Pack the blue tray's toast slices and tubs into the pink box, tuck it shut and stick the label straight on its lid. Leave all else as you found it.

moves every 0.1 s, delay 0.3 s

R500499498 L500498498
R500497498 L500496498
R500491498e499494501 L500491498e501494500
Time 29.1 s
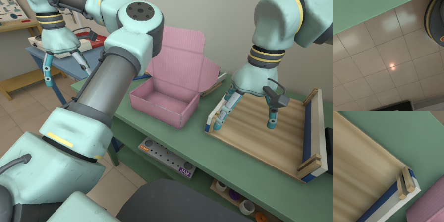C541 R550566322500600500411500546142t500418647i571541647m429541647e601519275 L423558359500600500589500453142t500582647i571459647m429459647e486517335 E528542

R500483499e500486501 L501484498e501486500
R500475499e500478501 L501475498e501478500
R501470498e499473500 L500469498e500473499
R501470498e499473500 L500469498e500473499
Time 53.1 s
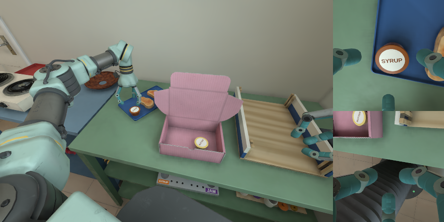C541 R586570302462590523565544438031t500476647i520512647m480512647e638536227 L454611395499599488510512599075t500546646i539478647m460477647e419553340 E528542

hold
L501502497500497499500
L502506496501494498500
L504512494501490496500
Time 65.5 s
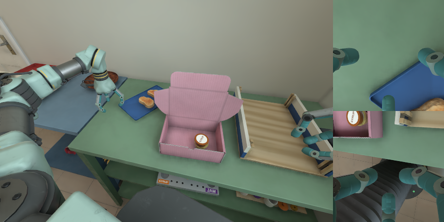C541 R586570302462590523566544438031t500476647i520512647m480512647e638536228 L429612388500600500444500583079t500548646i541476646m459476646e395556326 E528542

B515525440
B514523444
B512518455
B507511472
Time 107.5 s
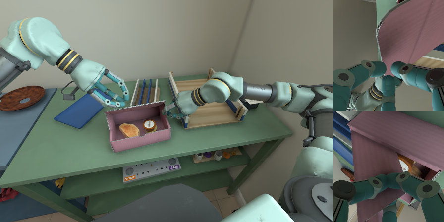C542 R501600358432569526485522404002t500493645i506500645m490508649e608560322 L464569337562578505439544566008t500512646i510494647m489494647e392551280 E475543

Rt500506495i488497492m516489487 L500502498
R499499499500499500500t500489500i506507499m498499495
R499499499501498500500t500482501i519514501m485506497 Lt500500501
Rt500482502i521516503m482508499
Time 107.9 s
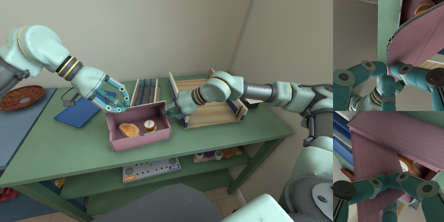C542 R501600358432569526485522404002t500493645i507500645m490508649e608560322 L465571335562578506439544566008t500512646i510494647m489494647e391554279 E475543

Rt500485502i519514503m483508500 Lt500501501
R500498498500499500500i508506501m492504501
R500498498500498500500t500496500i502501500m498501500
R499498499501498500500i499499500
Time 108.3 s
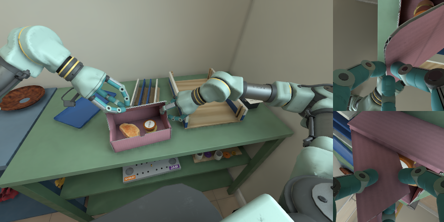C542 R501600358432569525487523403041t500473646i525514647m475515646e608560322 L465572335562578506439544566008t500512647i510494647m489494647e391554279 E475543

hold
R499498498501499500500m501500500
R501495494
R504490490500499500500 Lt500501500
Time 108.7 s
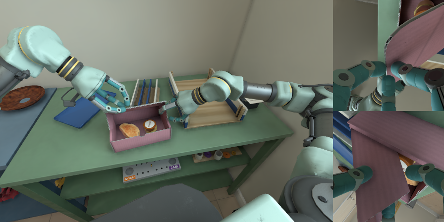C542 R500600358431569524489523403047t500469647i527516647m472516647e608560322 L465572335562578506439544566008t500512647i510494647m489494647e391554279 E475543

R508486487500498499500
R514484488499497497500
R525487495499495494500
R532490506498492491500e509485492
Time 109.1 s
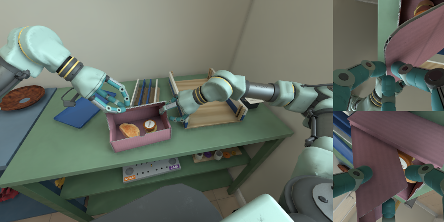C542 R502597356431569523490523403046t500469646i527516647m473516647e610559321 L465572335562578506439544566009t500513647i510494647m489494647e391554279 E475543

R525495521498490489500
R510499535497490489500
R492504547497490489500
R481505555498491489500 Lt500499500
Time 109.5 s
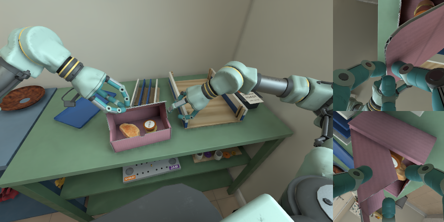C542 R512595358436575517501522402046t500469646i527516647m473516647e613555318 L465572335562578506439544566009t500513647i510494647m489494647e391555279 E475543

R475504558498491489500
R473505557498491489500
R468505549498490489500
R461507538499490489500
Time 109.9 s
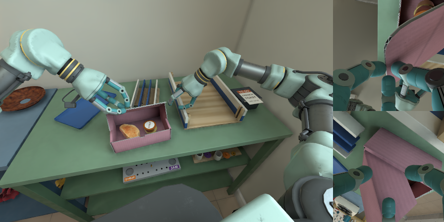C542 R507598376446584506515517403046t500469646i527516647m473516647e596555331 L465573335562578506439544566008t500512647i510494647m489494647e391555278 E475543

R451509523499490488500 L500499497
R442510511499490488500
R437510499499492490500
R437509491500495494500
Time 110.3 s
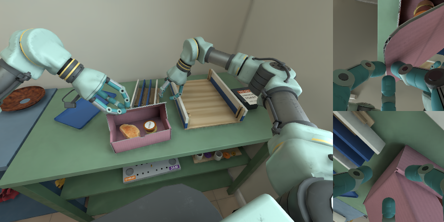C542 R494601391457590497530511405046t500469646i527516647m473516647e570551342 L465573335562578506439544566009t500512647i510494647m489494647e391555278 E475543

R438508485
R439508483
R439508482
R442509483 Lt500501499
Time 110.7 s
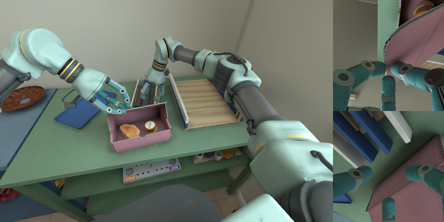C542 R472605390466594493538507408046t500469646i527516647m473516647e544550345 L465573335562578506439544566009t500512647i510494647m489494647e392555278 E475543

R455514484
R471519487
R487520491
R497517493
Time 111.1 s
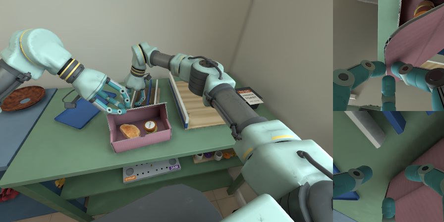C542 R451609384466594493538507408046t500469646i527516647m473516647e526552342 L465573335562578506439544566009t500513646i510494647m489494647e392555278 E475543

R502510496 Lt500499501
hold
hold
hold
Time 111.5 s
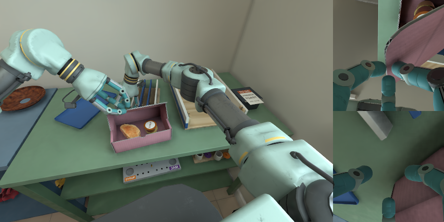C542 R448616382466594493538507408046t500469646i527516647m473516647e524557342 L465573335562578506439544566009t500513646i510494647m489494647e392555278 E475543

hold
hold
hold
R501498497 L502499498
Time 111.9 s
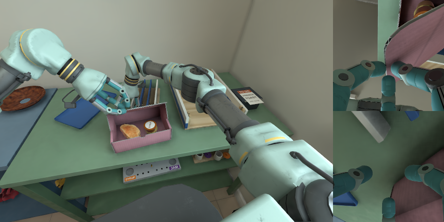C542 R448616382466594493538507408046t500469646i527516647m473516647e524557342 L465573335562578506439544566009t500512647i510494647m489494647e392555278 E475543

R502498497
hold
hold
hold
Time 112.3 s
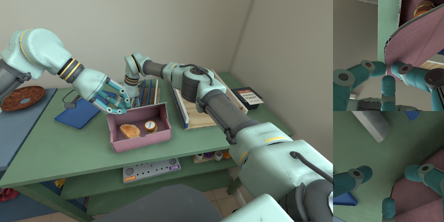C542 R448616382466594493538507408046t500469646i527516647m473516647e524557342 L466573335562578506439544566009t500512647i510494647m489494647e392555278 E475543

hold
Le498491499
Re495503498 Le494480496
Lt500500499e493470494
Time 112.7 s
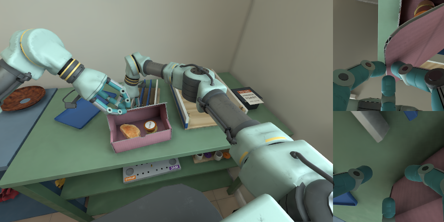C542 R448616382466594493538507408046t500469646i527516647m473516647e525557342 L466573335562578506439544566009t500512647i510494647m489494647e392555278 E475543

Le494467493
Le496465493
Le498466493
Le501465494
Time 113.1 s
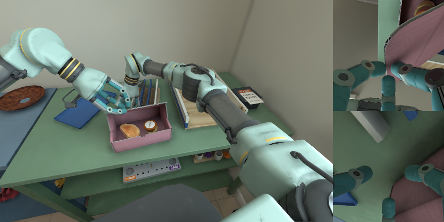C542 R448616382466594493538507408046t500469646i527516647m473516647e525557342 L466573335562578506439544566009t500512646i510494647m489494647e390546276 E475543

Lt500500501e503465494
Le506466495
Le508467496
Le510468496
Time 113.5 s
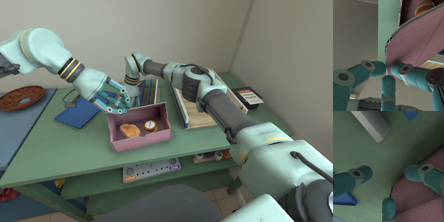C542 R448615382466594493538507408046t500469646i527516647m473516647e525557342 L466573335562578506439544566008t500512646i510494647m489494647e389533273 E475543

Le513469498
Lt500501500e515470498
Le517471499
R501499496 Le514479500
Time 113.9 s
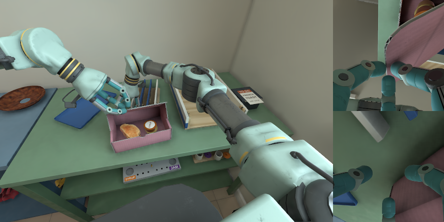C542 R448615382466594493538507408046t500469646i527516647m473516647e525557342 L466573335563578506439544566008t500512647i510494647m489494647e392520271 E475543

R502499494
R503500492 L501504496502499500500
R503500491 L503512491504499500500
R503500493 L505521485508499500500
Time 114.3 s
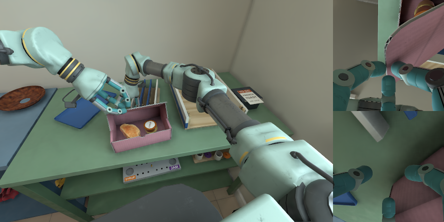C542 R448616381466594493538507408046t500469646i527516647m473516647e525557342 L466573335562578506439544566009t500513647i510494647m489494647e396511270 E475543

R502499495 L506528480511500500500
L506533478514500501500t500501501i500501499
L506536479517500501500i500502499
L506537481518500502500i500504499
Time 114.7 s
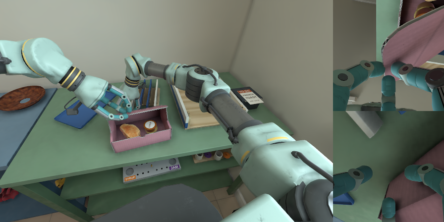C542 R449616379466594493538507408046t500469646i527514647m473516646e528557343 L467579331562577513438538569010t500512646i511492647m489494647e393512267 E475543

Ri499502500 L506537483518500502500i499505498
L506538485518500502500i498507498
Ri499503499 L506538487519501502500
L504536490519501502500i497508498e528499524
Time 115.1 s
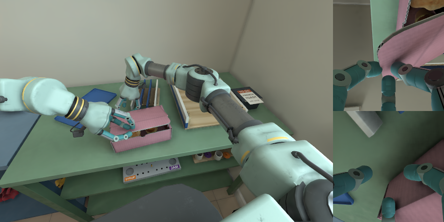C542 R449616380466594493538507408046t500469646i527514647m473515646e528557343 L469592325561574529438522575011t500512647i513489648m489494647e391511265 E475543

Ri499504500 L503533493518501503500i496508497e510520521
L500531496518500504500i496508497e493536517
L499527498519500505500i495508497e490541515
Ri500505500 L498522500521500506500i495509497e490541513
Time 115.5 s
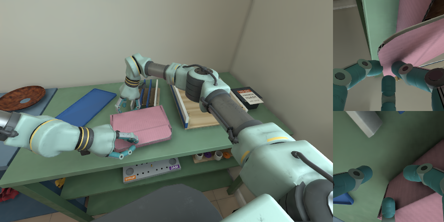C542 R449616379466594493538507408045t500469646i526514646m473515646e527557343 L470605321560567544439503579011t500513647i513491647m489494647e399509272 E475543

Ri500505500 L499518502522500507500i495509497e490542511
L499515503522499507500e492544510
L499511504520499507500i494510496e493538508
L498505506516499506500i493511495
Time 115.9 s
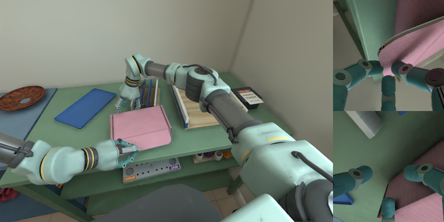C542 R449616380466594493538507408045t500469646i527514646m473515646e527557343 L470613320556558559440480577011t500513647i513491648m489494647e397523277 E475543

Ri500506501 L498493507510498504500
L498482508504497503500t500501500i493512495e499491496
Rm499503501 L499474509501497502500e497481492
Ri499508500m499505501 L499471511500497503500i495514496e497479490
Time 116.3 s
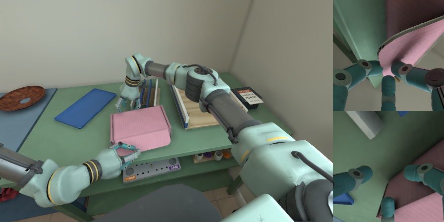C542 R449616380466594493538508408044t500469646i527514646m474513646e527557343 L470616321552549570441461571010t500512647i512491647m489494647e395532279 E475543

L499470513i495514496e496480489
Rm498507501 L498471515501497502500e496481489
R500499493499501501500i498511500 L497473516501497502500e495483489
R500498493498500503500t500495500i503514500m493511501 L497475517501496502500i499518497e497485491
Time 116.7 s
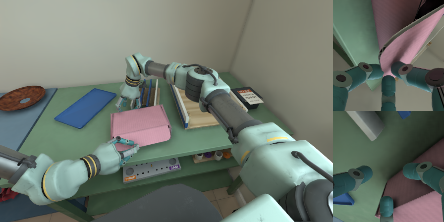C542 R449616381466594494539508408044t500469646i528512646m474512646e527557343 L470607322549551571440460570009t500512646i508489646m489494647e394525275 E475543

R500496493497500507500t500493500i506516500m490513501 L496478518501497502500e497489492
R501495494496499511500i507518500m489514501 L496481517501497502500t500501501i498517496e497493493
R502494495496499514500i505516500m490513501 L497483516500498502500i496518494e496495494
R502494495497498515500i504511500m491512501 L498485514500498502500i494517493e497496495
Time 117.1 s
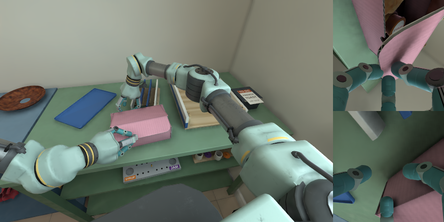C542 R449615380462592492540508409050t500465647i530515646m472514646e529558343 L469598326545552572439459568011t500514647i511491648m489494647e393519271 E475543

R502494496498497515500 L498487512499498501500t500499500
R501495496498497513500t500493500i506509499m490510499 L498491510t500499500i495511494
R501495495500496511500t500491500i509510499m488509499 L498495509498499500500
R501495494501495510500t500492500i509509499 L498500507498500499500t500499500
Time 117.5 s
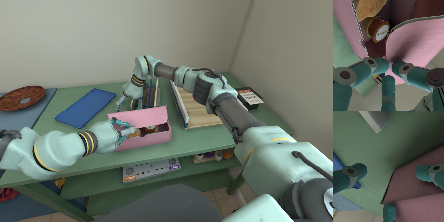C542 R449613380447584487541512409067t500462647i534526647m463524647e536563344 L467593330542554573439458567010t500514647i513499647m489494647e392516269 E475543

R501495494502494509500i508508499m494504499 L498502506497500499500t500499500i495509494
R501496494502494508500i508503499m497501499 L499503506497500499500i494507494
R501496494503494508500i506501500m499500500 L499503505497500499500i493506494
R501495493504493508500i504499500m502499501 L499505505i493505494
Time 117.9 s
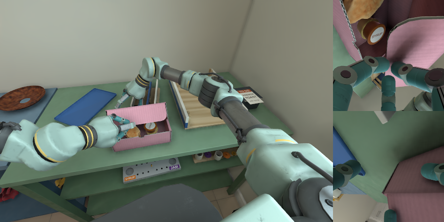C542 R449611379438577484544518412086t500454647i541531646m453530646e541566344 L466593333542555572438460567009t500512646i514500647m489494647e392515269 E475543

R502495492506492507500i500499500m503499501 L499511504t500503501i492504494
R502495491507491505500i498497500m504499501 L500517504t500509502i495502495m496498500
R502496491509490503500i496494501m504500501 L501520502501500500500t500514502i500498496m493496500
R502497491509490503500i496493501m504501500 L501520501t500515502i505494501
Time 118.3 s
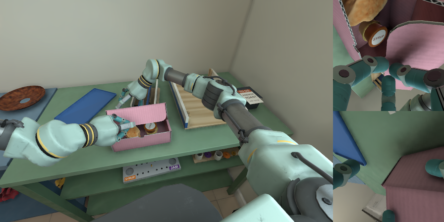C542 R449609377432571482549526417087t500453647i546531646m454525646e544569344 L466595334543557570438462568007t500509645i513500645m489494647e392516270 E475543

R502498491509491502500m504503500 L502519498502500501500t500514502i506490504
R503499492508491502500m503505500 L502517497t500511502i505491504
R502499492508491502500i499499500 L503517495i503494503
R503500493508491502500m501508500 L503516495
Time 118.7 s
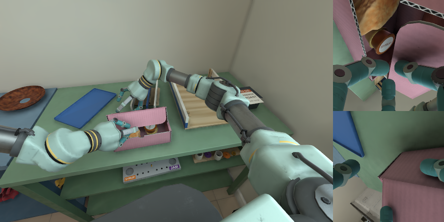C542 R449608374431570482557537427078t500453647i542524647m458520646e547569344 L466603334543556571438461568020t500520646i514496644m483490647e391524273 E475543

R502501493509491502500i499500500m501509500 L503516495t500505502e495526503
R502501494509492501500m500510501 L503514495t500503502e493527501
R502502494507493501500 L503511496t500502502e495522501
R503501495505495501500m499511501 L502507498t500501501e498514501
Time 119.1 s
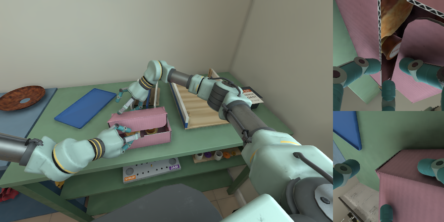C542 R450608372431570481563545437076t500453647i541524647m461519646e549570344 L467609332542556571438460568027t500524646i517490647m482490647e390532275 E475543

Rm499512500 L502503499t500501501e500507501
R502501497502498500500 Lt500501501e499503500
Rm498513500 L501498501t500501501
hold
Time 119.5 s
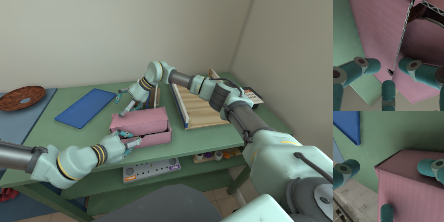C542 R451608371431570482566550444076t500453647i541524647m461520647e551570343 L468613331542556571438460568026t500522647i517490647m482490647e389538275 E475543

Rm498512500 Lt500502501
Rm497512500 L501498501501500499500
R501502497502498500500m497513500 L501498498501502497500
R502502496503497500500 L502497494501504495500
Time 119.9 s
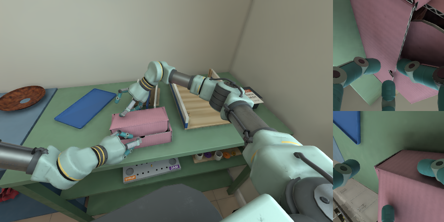C542 R451608371431570482566551445077t500453647i541524647m461522646e551570343 L468613331542556571438460568024t500520647i517490647m482490647e388538275 E475543

R502503495504496500500 L502493489500506493500
R502503495505495500500 L502486488497507492500
L503477492491505491500
L503468498487503492500
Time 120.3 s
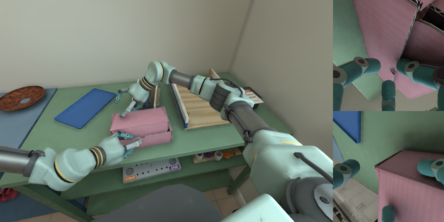C542 R451608371431570481567552448078t500453647i541524647m459524646e551570343 L468613329548553570439463570024t500520647i517490647m482490647e385541272 E475543

Rm501507500 L504463506484502493500t500499499
R501500500m501506500 L503463513484501494500t500498499
R499497504499502499500 L501469520484501494500
R497492509497504499500m502505501 L498478523486501494500
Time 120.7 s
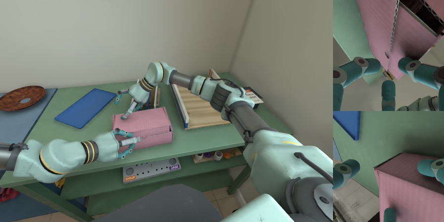C542 R451609370432571481569554452081t500453647i541524647m457527647e551570343 L470603327557557560439479577025t500522647i517490647m482490647e384529268 E475543

R496483511496504499500m503502501 L496491522488501495500t500499500
R496475510497504499500m502495500 L495504517490500497500
R497469507m501492500 L497514508491499499500
R500469503t500505500i496497500m499493499 L500519500491499500500
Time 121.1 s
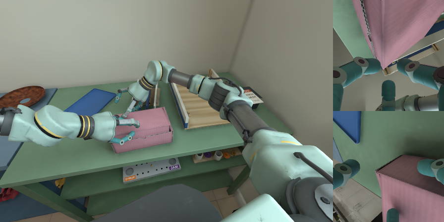C542 R450607373432571481568552447082t500453647i541524647m458532647e548568344 L469595335561562548439498580024t500520647i517490647m482490647e391516268 E475543

R505478499500501499500t500512500i490494500m507492500 L502521495491499501500
R513488497500502498500t500512500i490494500m510493500 L503521494491499502500
R525494496500503496500t500505500i495497500m510494500 L502520496491499503500
R537494496501505495500t500504500i495497500m505497500 L502518497491499502500
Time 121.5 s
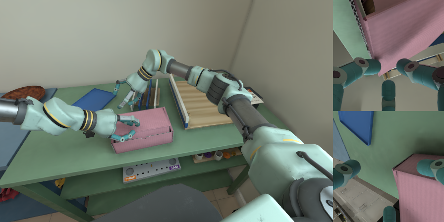C542 R450597375432571482567550445072t500458647i537521647m460524647e548562345 L469602337562567541439508579023t500520647i515491646m482490647e396516273 E475543

R550493494501506493500t500502499i498499499m502499499 L502516498492499502500i504499501
R559492492501508492500t500507499i492495498m507496498 L502514497494499501500i505499502
R564492491502508491500t500501500i499499500m501499500 L501511497
R565492491502509491500t500504499i494497498m506496498 L500508498i506499503
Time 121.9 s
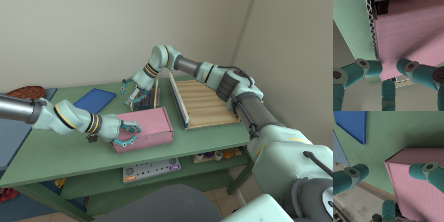C542 R462595374435575486567547442054t500466646i530517647m469518647e559560344 L469609335560573534438515577023t500520647i515491646m482490647e401516277 E475543

R564492492502509491500t500498501i502502501m499500501 L501503499i509498504
R564492493502509491500 L500497500i512498505
R565493493502509491500t500497501i503502501 L499487501500501500500t500501500i513498505
R565493492502510492500 L495479505501503500500t500499500i509499504m501500500
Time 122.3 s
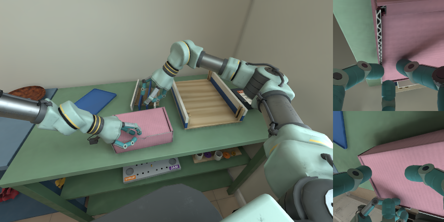C542 R485593373443582495564542436045t500469646i526515645m473515645e579555340 L469610336559574533437517576020t500519647i510491643m482490647e402516279 E475543

R565495491503510492500 L486478512502507500500t500493497i495505497m509505496
R564496490503510493500 L476481521504512499500t500486494i481510490m517510491
R564499491504510493500 L468486528505515499500t500483491i477512486m520512487e490519503
R564501492504510494500 L465490531505517499500t500502501i500499501m499499501e486531506
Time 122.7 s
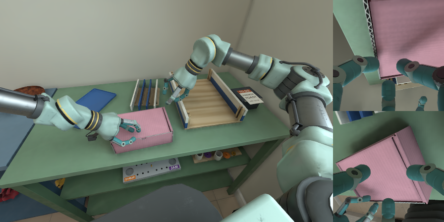C542 R509591370451587505560537429051t500466647i529517646m471516647e597551331 L467605337560574531440516578022t500518646i518491647m484491646e403512276 E475543

R564502492504510494500 L464491532505517499500t500508505i508494506m491494506e487539509
R564501492504510494500 L465492530504516500500e492542512
R565501492505510495500 L471493525504513500500t500504502e497539512
R565500492505510495500 L478494517503510500500m498499501e501532511
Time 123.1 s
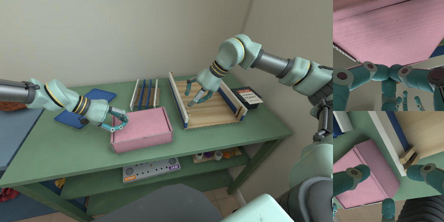C542 R533592368459590515553537424051t500466647i529517646m471516647e613550318 L455601348566572522457512590007t500513644i509495644m491495643e399520278 E475543

R565501492505510495500 L488496508
R565501491505510495500 L495497502i501500500
R565501491506510496500
R564501492506511496500
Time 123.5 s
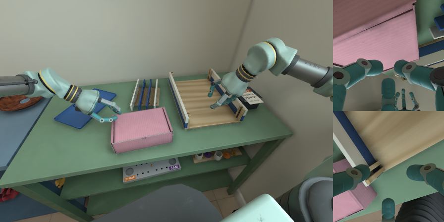C542 R557592366467591525545539420051t500466647i529517646m471516647e626550302 L447599356569571515470509595017t500517646i514492647m486492646e398531281 E475543

R563503495506511496500e517502460
R561506499506510497500e513503464
R558512506507510498500e510505472
R554517513508510498500e506503480
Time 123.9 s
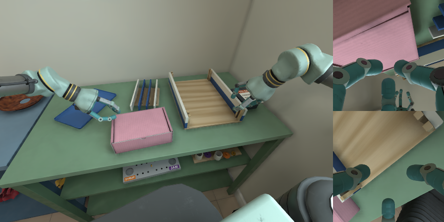C542 R581593365476590536536543417051t500466647i529517646m471516647e634550285 L446599356569571515470508595017t500517646i515492646m486492646e398531281 E475543

R550523521508510499500e503504491
R546527525508510499500e500505499 Le502503502
R539527525507509500500
R531522523507507500500
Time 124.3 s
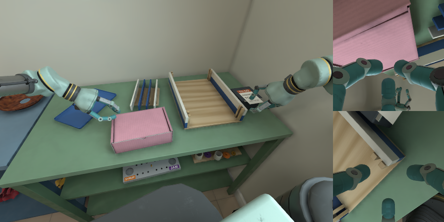C542 R601599370482587546527550417051t500466647i529517646m471516647e636551276 L446599356569571515470508595017t500517646i515492647m486492646e398531281 E475543

R522515516505505500500
R514508509504503500500
R506503504
hold
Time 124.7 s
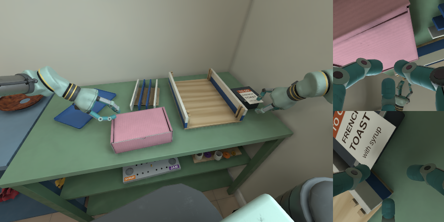C542 R614608379487583554519556419051t500466647i529517646m471516647e636552277 L446599356569571515470509595017t500517646i515492647m486492646e398531281 E475543

hold
hold
hold
hold
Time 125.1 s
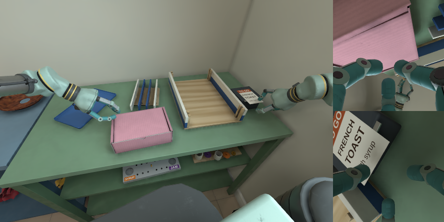C542 R616610380487582556518557420051t500466647i529517646m471516647e636553278 L446599356569571515470508595017t500517646i515492647m486492646e398531281 E475543

L499499498
R497498499
L498499499
hold
